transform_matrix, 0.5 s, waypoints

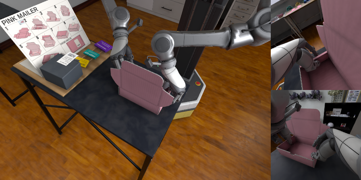R 627 -87 813, 10 59 -80, 99 6 16, 21, tips 15 32 135, 26 69 136, 7 69 135, -11 43 72. L 653 94 773, 21 -11 -97, -4 -99 11, 4, tips 17 -37 133, 26 -57 135, 1 -57 134, -11 -47 60. Base. Camera 1060 160 1308, -57 -28 -78, -52 85 7
right matrix: -0.139 0.986 0.097 0.627 0.808 0.057 0.586 -0.087 0.572 0.160 -0.804 0.813; gripper: 0.021; thumb: 0.015 0.032 0.135; index: 0.026 0.069 0.136; middle: 0.007 0.069 0.135; ring: -0.011 0.043 0.072
left matrix: 0.978 -0.043 0.206 0.653 -0.020 -0.994 -0.112 0.094 0.209 0.105 -0.972 0.773; gripper: 0.004; thumb: 0.017 -0.037 0.133; index: 0.026 -0.057 0.135; middle: 0.001 -0.057 0.134; ring: -0.011 -0.047 0.060
base: 0.000 0.000 0.000

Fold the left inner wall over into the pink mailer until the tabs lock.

right matrix: -0.117 0.989 0.089 0.625 0.813 0.044 0.581 -0.088 0.571 0.140 -0.809 0.801; gripper: 0.026; thumb: 0.015 0.032 0.134; index: 0.025 0.069 0.135; middle: 0.005 0.078 0.140; ring: -0.011 0.043 0.071
left matrix: 0.960 0.039 0.276 0.652 -0.016 -0.981 0.193 0.091 0.278 -0.190 -0.942 0.765; gripper: 0.000; thumb: 0.017 -0.067 0.120; index: 0.022 -0.045 0.128; middle: 0.005 -0.043 0.127; ring: -0.011 -0.046 0.060
